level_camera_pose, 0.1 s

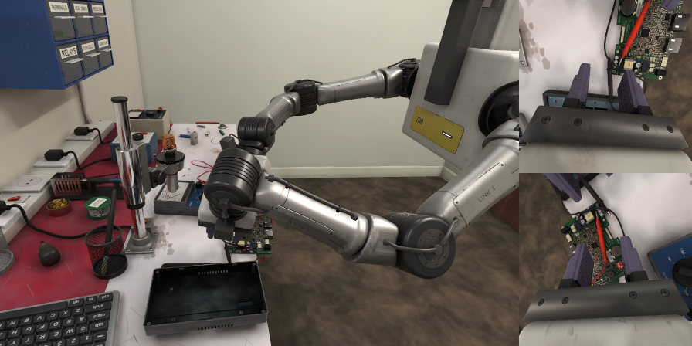R -24 372 592, -16 70 -70, -94 10 32, 40. L -49 375 486, -12 88 45, 99 15 -3, 40. Base. Camera 438, 2 45 89, 100 -5 0
R494593398484570430406510532040 L488594372488588545599515497040 B500500500

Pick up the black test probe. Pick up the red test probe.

R494594393482567428404505527040 L489594370489587548599507511040
